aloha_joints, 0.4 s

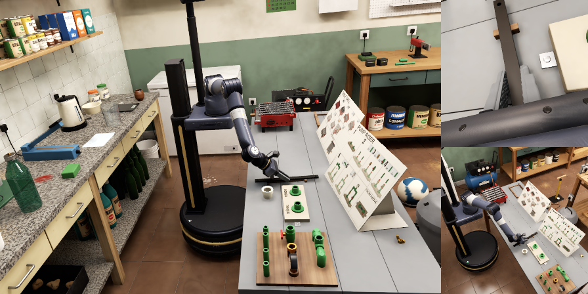R joints 67 84 51 -114 -51 -119, 453 -512 20, 74 7 -67, 10 -100 0, 20. Torso joints 586. Base. Camera 405 -1937 914, -16 88 -44, 99 13 -10
[1.163, 1.462, 0.897, -1.986, -0.884, -2.086, 0.18, 0.586, 0.000, 0.000, 0.000]

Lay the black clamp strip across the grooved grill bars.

[1.162, 1.441, 0.912, -1.991, -0.886, -2.077, 0.00, 0.586, 0.000, 0.000, 0.000]
